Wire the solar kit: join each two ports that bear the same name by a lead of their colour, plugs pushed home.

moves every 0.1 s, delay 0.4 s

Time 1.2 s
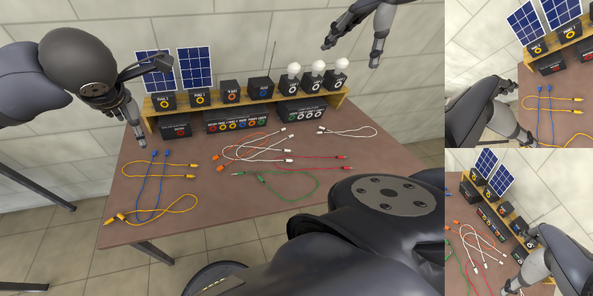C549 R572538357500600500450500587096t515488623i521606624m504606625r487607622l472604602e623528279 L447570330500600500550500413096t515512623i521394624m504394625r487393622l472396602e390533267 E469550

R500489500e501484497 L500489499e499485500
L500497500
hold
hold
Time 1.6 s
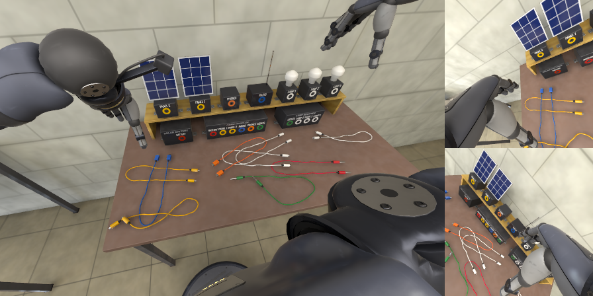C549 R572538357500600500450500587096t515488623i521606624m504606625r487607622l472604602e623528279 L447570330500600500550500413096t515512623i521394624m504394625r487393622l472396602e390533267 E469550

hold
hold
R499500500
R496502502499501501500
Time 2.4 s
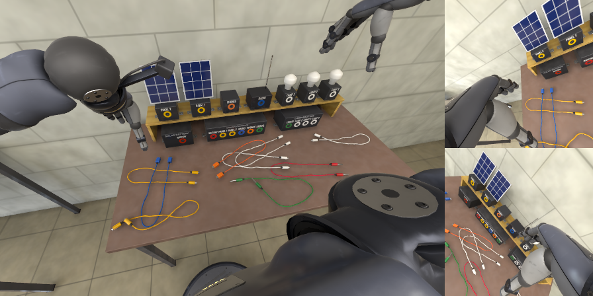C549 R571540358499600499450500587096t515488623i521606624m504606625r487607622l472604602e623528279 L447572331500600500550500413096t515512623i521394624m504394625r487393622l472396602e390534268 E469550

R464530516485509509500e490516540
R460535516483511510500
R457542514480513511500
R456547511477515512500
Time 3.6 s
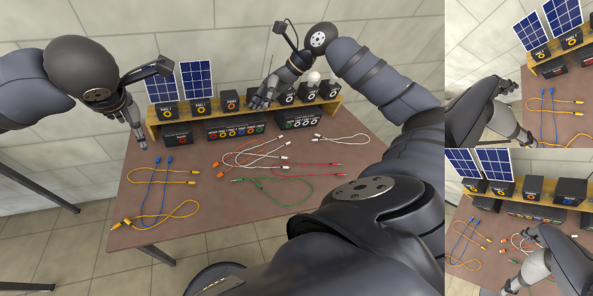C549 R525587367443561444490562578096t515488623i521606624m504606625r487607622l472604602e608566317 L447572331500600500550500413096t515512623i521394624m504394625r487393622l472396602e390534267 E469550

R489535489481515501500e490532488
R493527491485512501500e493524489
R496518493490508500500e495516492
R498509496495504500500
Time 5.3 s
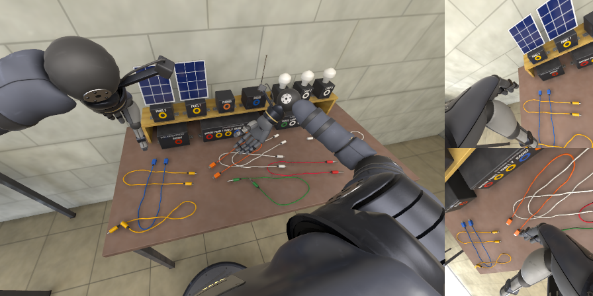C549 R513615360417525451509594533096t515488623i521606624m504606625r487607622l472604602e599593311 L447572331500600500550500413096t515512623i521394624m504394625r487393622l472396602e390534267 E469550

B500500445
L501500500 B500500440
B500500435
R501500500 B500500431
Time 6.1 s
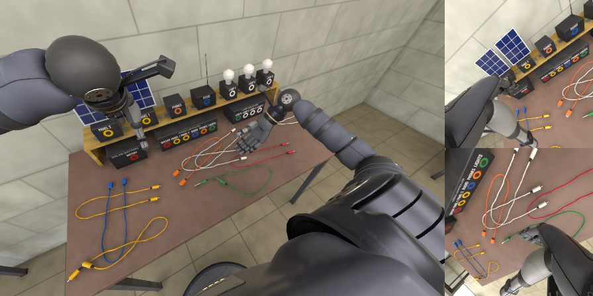C549 R513615360416525451509594533096t515488623i521606624m504606625r487607622l472604602e597593313 L447572331500600500550500413096t515512623i521394624m504394625r487393622l472396602e389534264 E469550

L501500500 B500500416
B500500415
B500500414
B500500415
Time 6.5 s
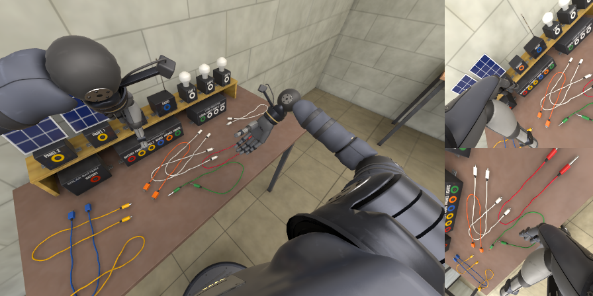C549 R513615360416525451509594533096t515488623i521606624m504606625r487607622l472604602e597593313 L447572331500600500550500413096t515512623i521394624m504394625r487393622l472396602e389534264 E469550

B500500415
B500500416
B500500417
B500500419
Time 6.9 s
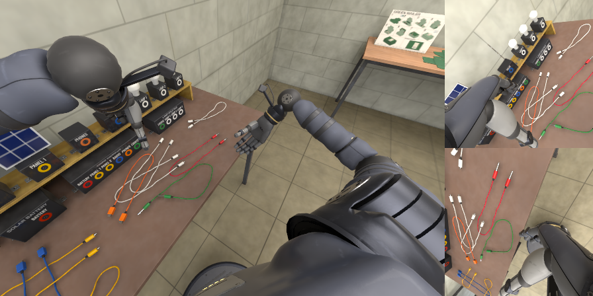C549 R513615360416525451509594533096t515488623i521606624m504606625r487607622l472604602e596593314 L447572331500600500550500413096t515512623i521394624m504394625r487393622l472396602e389534264 E469550

B500500422
B500500425
B500500429
B500500433
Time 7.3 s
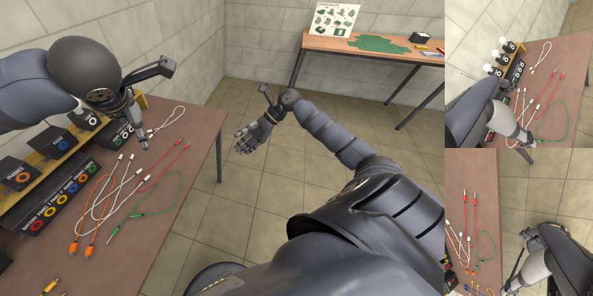C549 R513615360416525451509594533096t515488623i521606624m504606625r487607622l472604602e599593311 L447572331500600500550500413096t515512623i521394624m504394625r487393622l472396602e391534268 E469550

L499500499 B500500438
B500500442
B500500448
B500500454
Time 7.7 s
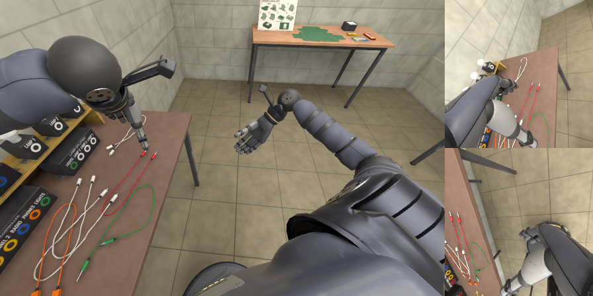C549 R513615360416525451509594533096t515488623i521606624m504606625r487607622l472604602e597593313 L447572331500600500550500413096t515512623i521394624m504394625r487393622l472396602e389534265 E469550

B500500460
R499499500 B500500465
L499499499 B500500472
R499500500 B500500479
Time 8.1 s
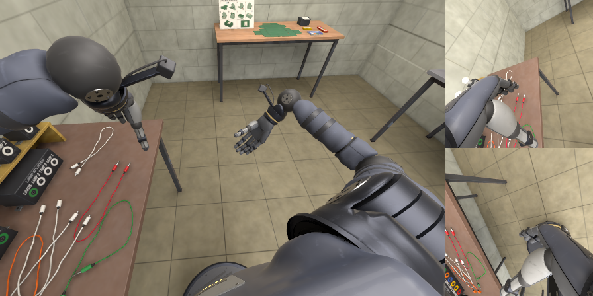C549 R513615360416525451509594533096t515488623i521606624m504606625r487607622l472604602e598593312 L447572331500600500550500413096t515512623i521394624m504394625r487393622l472396602e390534266 E469550

L498500500 B500500486
R498500499 L498500499 B500500492
B503500497
B511500500
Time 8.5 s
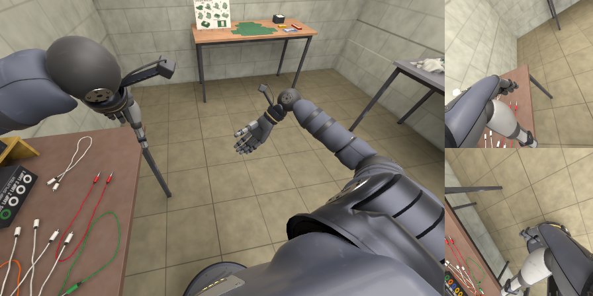C549 R513615360416525451509594533096t515488623i521606624m504606625r487607622l472604602e599593311 L447572330500600500550500413096t515512623i521394624m504394625r487393622l472396602e390534267 E469550

R499500501 B522500501
L498502504 B534500500
B545500500
B554500500
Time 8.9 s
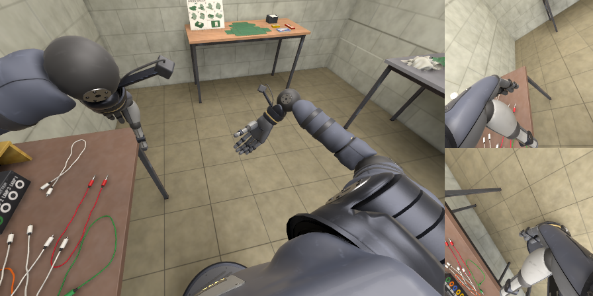C549 R513615360416525451509594533096t515488623i521606624m504606625r487607622l472604602e598593312 L447571331500600500550500413096t515512623i521394624m504394625r487393622l472396602e389534268 E469550

B560500500
B564500500
B565500500
L500500500 B565500499
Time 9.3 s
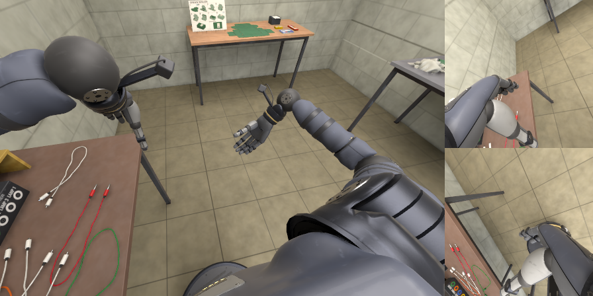C549 R513615360416525451509594533096t515488623i521606624m504606625r487607622l472604602e599593311 L447572331500600500550500413096t515512623i521394624m504394625r487393622l472396602e390534268 E469550

B562500499
B557500499
B549500500
B540500500
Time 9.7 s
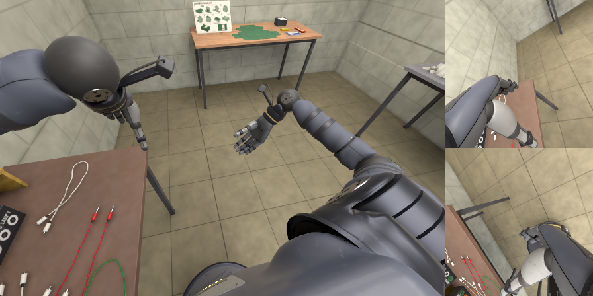C549 R513615360416525451509594533096t515488623i521606624m504606625r487607622l472604602e601593308 L447572331500600500550500413096t515512623i521394624m504394625r487393622l472396602e392534264 E469550

B529500500
B517500500
hold
B500500505
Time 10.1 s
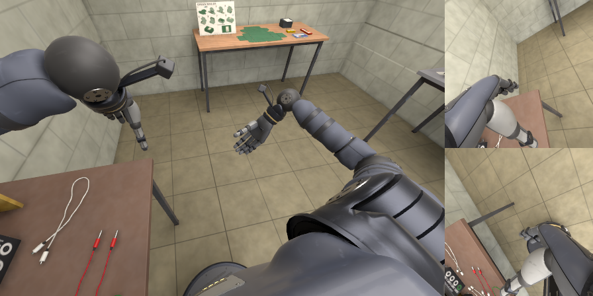C549 R513615360417525451509594532096t515488623i521606624m504606625r487607622l472604602e599593310 L447572330500600500550500413096t515512623i521394624m504394625r487393622l472396602e391534266 E469550

B499500513
B500500522
L497501501 B500500530
B500500537
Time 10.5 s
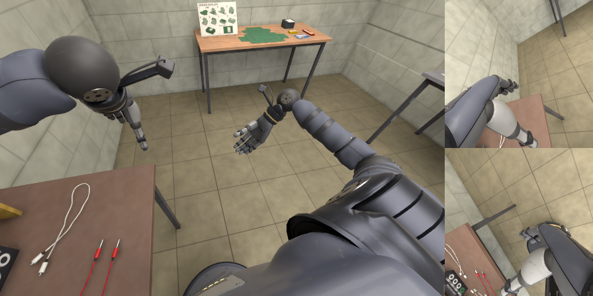C549 R513615360417525451509594533096t515488623i521606624m504606625r487607622l472604602e599593311 L447572330500600500550500413096t515512623i521394624m504394625r487393622l472396602e390534267 E469550

B500500545
R499499498 L500499498 B500500551
R499499499 B500500557
L499500499 B500500563
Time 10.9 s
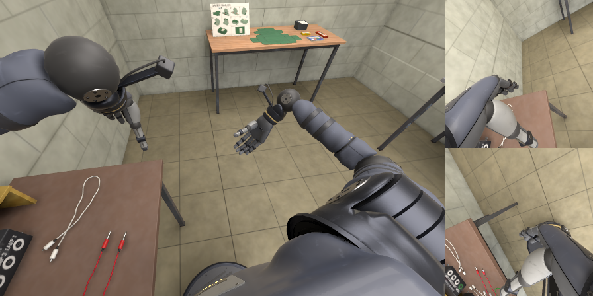C549 R513615360416525451509594533096t515488623i521606624m504606625r487607622l472604602e599593310 L447572330500600500550500413096t515512623i521394624m504394625r487393622l472396602e390534267 E469550

B500500569
R499500500 B500500573
B500500576
B500500579
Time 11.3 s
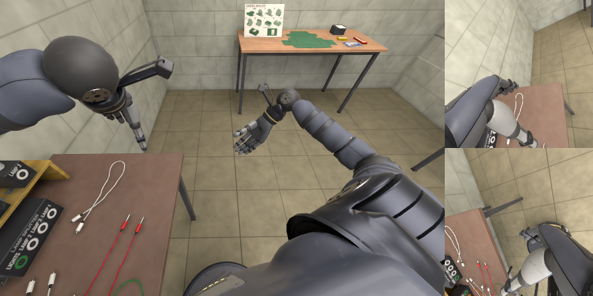C549 R513615360416525451509594533096t515488623i521606624m504606625r487607622l472604602e599593311 L446572330500600500550500413096t515512623i521394624m504394625r487393622l472396602e390534267 E469550

B500500582
R499500499 L499500500 B500500583
B500500584
B500500584
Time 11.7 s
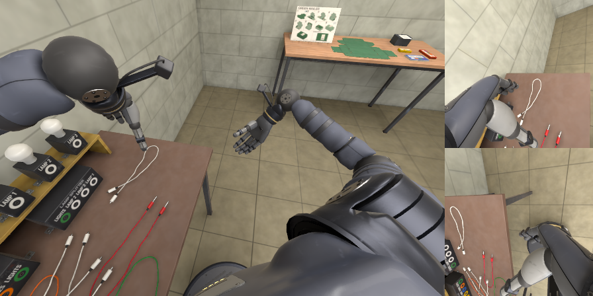C549 R513615360417525451509594533096t515488623i521606624m504606625r487607622l472604602e599593311 L446572330500600500550500413096t515512623i521394624m504394625r487393622l472396602e390534267 E469550

B500500583
B500500581
B500500579
B500500576
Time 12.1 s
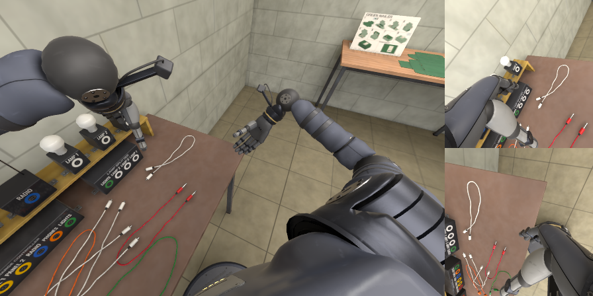C549 R512615360417525451509594533096t515488623i521606624m504606625r487607622l472604602e599593311 L446572330500600500550500413096t515512623i521394624m504394625r487393622l472396602e390534267 E469550

B500500571
B500500566
R501500500 B500500561
B500500555
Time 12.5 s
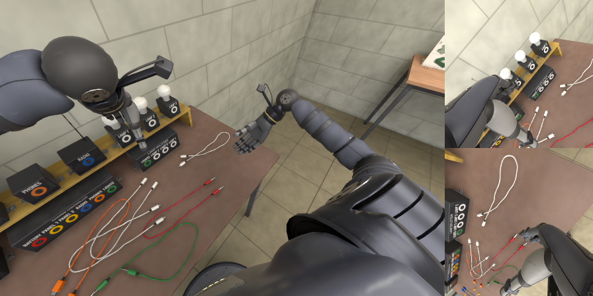C549 R512615360417525451509594533096t515488623i521606624m504606625r487607622l472604602e599593311 L446572330500600500550500413096t515512623i521394624m504394625r487393622l472396602e390534267 E469550

L501500500 B500500548
R501499500 B500500541
B500500534
R501500499 L501499500 B500500526
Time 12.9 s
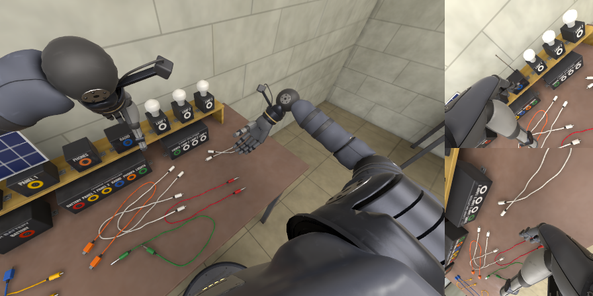C549 R512615360417525451509594533096t515488623i521606624m504606625r487607622l472604602e601593309 L446572330500600500550500413096t515512623i521394624m504394625r487393622l472396602e391534269 E469550

R501500499 B500500518
R502500500 L502500500 B500500510
hold
L501500500
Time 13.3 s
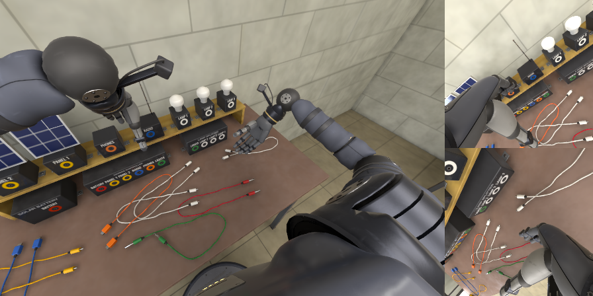C549 R513615360417525451509594533096t515488623i521606624m504606625r487607622l472604602e599593311 L446572330500600500550500413096t515512623i521394624m504394625r487393622l472396602e390534267 E469550

hold
hold
hold
E507501
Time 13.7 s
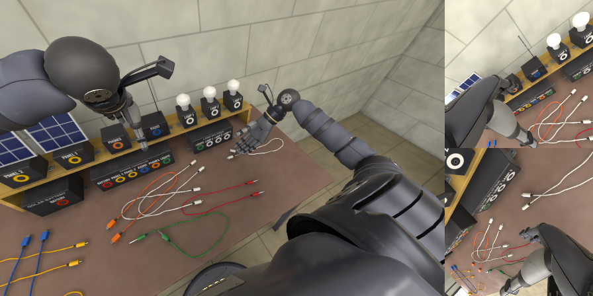C549 R513615360416525451509594533096t515488623i521606624m504606625r487607622l472604602e599593311 L447572330500600500550500413096t515512623i521394624m504394625r487393622l472396602e390534267 E469550

E529503
E560506
E588509
E601510
E591509
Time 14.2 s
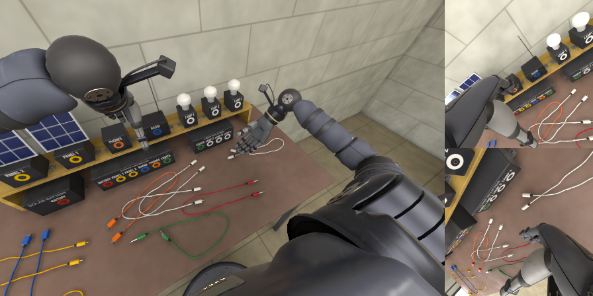C549 R517615359415525454510594532096t515488623i521606624m504606625r487607622l472604602e602593308 L450572332500600500547500412096t515512623i521394624m504394625r487393622l472396602e391534271 E471550

E563506
hold
hold
hold
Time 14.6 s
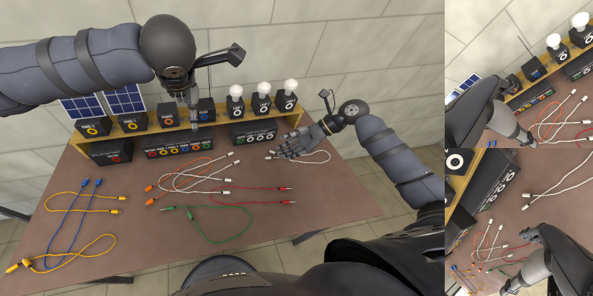C552 R563614344404525489522594526096t515488623i521606624m504606625r487607622l472604602e622592264 L490571344500600500511500401096t515512623i521394624m504394625r487393622l472396602e413533309 E493552

hold
hold
hold
hold
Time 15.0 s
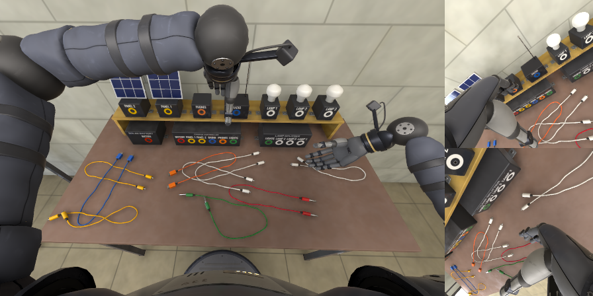C552 R575614336403525500524594524096t515488623i521606624m504606625r487607622l472604602e624592250 L503571344500600500499500400096t515512623i521394624m504394625r487393622l472396602e422533319 E500553

Li499500500m500504500
Li498500500m500524497r500516501l500505502
Li496500500m501550480r500544493l502529507
Li495500500m502554456r502561465l506557491
Lm502532457r503546448l507557463
Lm501511475r502517459l504531455
Lr501503483l500507469
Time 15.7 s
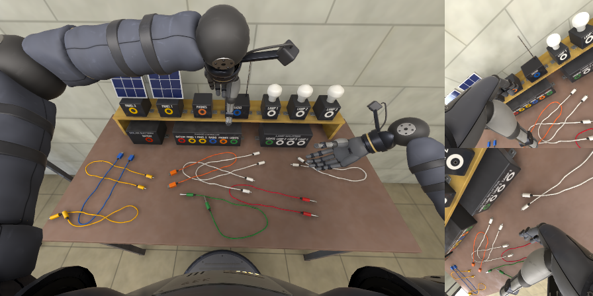C552 R575614336403525500524594524096t515488623i521606624m504606625r487607622l472604602e624592250 L503571344500600500499500400088t515512623i519394624m504423620r487415622l472406607e422533319 E500553

Lm500501495l500500490
Lm500500496r500501495l501499495
Ri499500500m500496500
Ri497500500m500476497r500484501l500495502 Lr500500498l501499499
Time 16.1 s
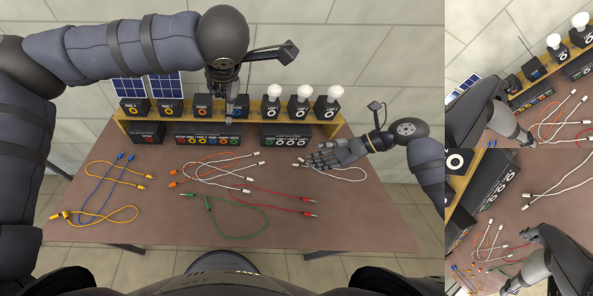C552 R575614336403525500524594524096t515488623i521606624m504606625r487607622l472604602e624592250 L503571344500600500499500400071t515512623i515396624m506456578r490459571l478462564e422533319 E500553

Ri496500500m501450480r500456492l502471507 Lr500500499l501500500
Ri495500500m502446456r502439465l506443491 Ll500501500
Rm502468457r503454448l507443463 Ll499500500
Rm501489475l504469455
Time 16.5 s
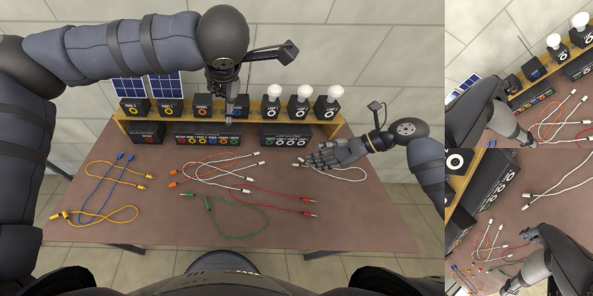C552 R575614336403525500524594524096t515488623i520606624m504597625r487602622l472603603e624592250 L503571344500600500499500400071t515512623i515396624m506456574r490460567l479461560e422533319 E500553

Rr501497482l500494469
Rm500499495l500500490 Ll501500500
Rr500501496l501501495
Rr500501496
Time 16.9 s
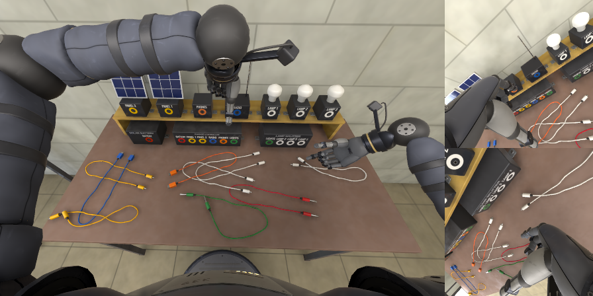C552 R575614336403525500524594524072t515488623i515605624m506545579r490539574l479538572e624592250 L503571344500600500499500400071t515512623i515396624m506456574r490460566l478461560e422533319 E500553

Rr500500498l500500498
Rr500500499
hold
hold
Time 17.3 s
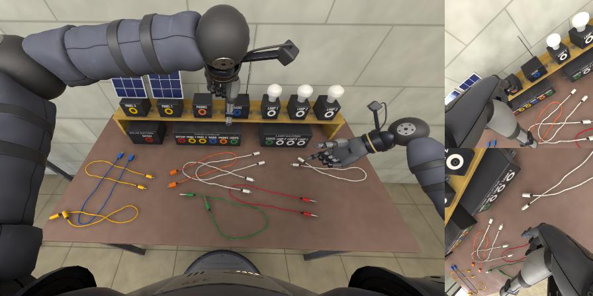C552 R575614336403525500524594524072t515488623i515605624m506544574r490540567l479539559e624592250 L503571344500600500499500400071t515512623i515396624m506456574r490460566l479461560e422533319 E500553

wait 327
R499500500 L499500500
R492502500501497498500 L495502501498498499500
R482504501502494495500 L489505501495495498500
R470507503504491493500 L481509503491491496500
R461509504505488491500t500504501i500490502 L475512505489488495500
R457510504506487490500t500512502i500483499 L473513505488487494500
R457511504507487489500t500511501i500484496 L472513504488487493500
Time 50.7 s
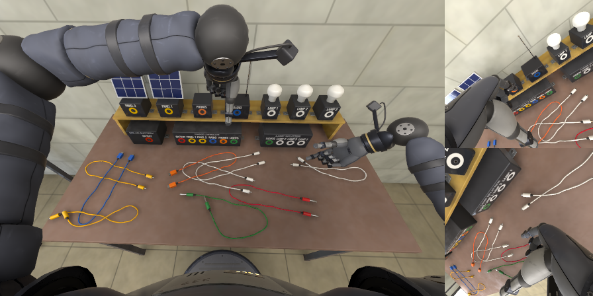C552 R573615336404527498526593525072t515488623i515605624m506544574r490540566l478539559e623593252 L502571344501600498501498400071t515512623i515396624m506456574r490460566l479461560e420534319 E500553

R457511503508487490500t500511499i500488488 L472513504488487493500
R456511503509486491500t500509494i501488485 L473513504488486492500
R456511503509486491500t500511487i502490488 L473513504489486492500
R456511503509487492500t500511484i501490494 L472514504489487491500e474511486
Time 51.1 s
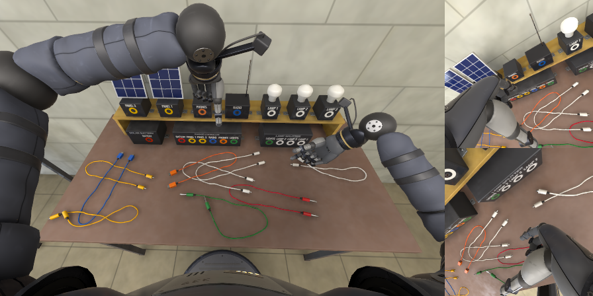C552 R559619337409538486532588535061t515493624i515594625m506544574r490540566l478539559e620596259 L494576345509598485515483403071t515512623i515396624m506456574r490460566l479461560e414539317 E500553

R456511504510487492500t501511488i501492499 L472513505489487491500e474511485
R456511503510486493500t501512494i500495500 L472513505490487490500
R456510503510486493500i500499500 L472513504491487490500
R457511503511487494500t500504499i501494498m500500499r500500499l501501499 L472514504491486490500
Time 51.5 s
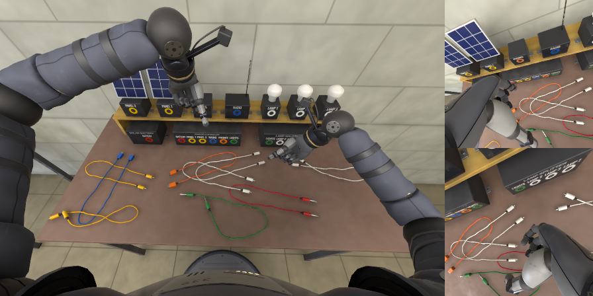C552 R538625338421555472534576555034t516510616i517575608m506544574r490540566l478539559e608602273 L481582347527591470533462414071t515512623i515396624m506456574r490460566l479461560e400547311 E500553

R456511503512487495500t500498500i500499500m500500501r500501500l501501500 L473513504491486489500
R456511503511487495500t500501500m500500501 L473513503492487489500
R456511504511487496500t500505499i500497499m500500499r500500499 L472513504492487489500
R457511504512487496500t501511496i502490495m500500497r500500497l500500497 L472514504492487488500
